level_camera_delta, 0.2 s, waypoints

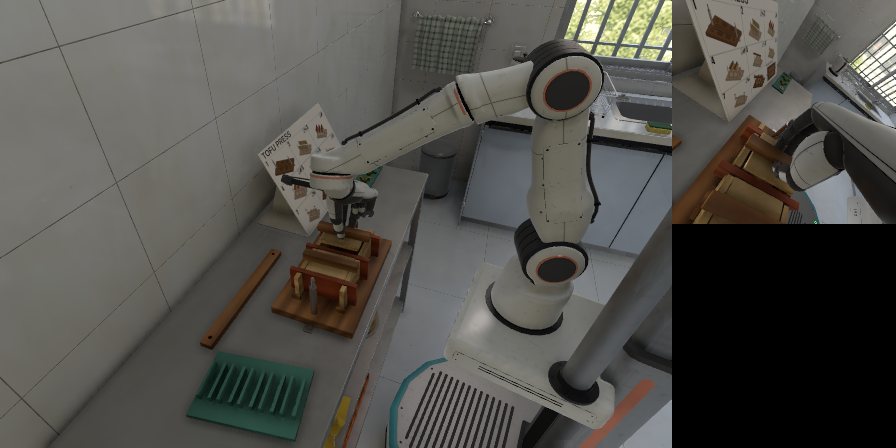R 20 660 802, 0 100 0, 37 0 93, 16, tips 21 49 176, 34 85 178, 8 86 177, -14 60 79, -31 60 72. Base. Camera 799, 0 63 78, 100 0 0

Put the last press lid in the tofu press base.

R500502502500500500486t503531488i497483494m500486494r500500500l501499501 B500501500
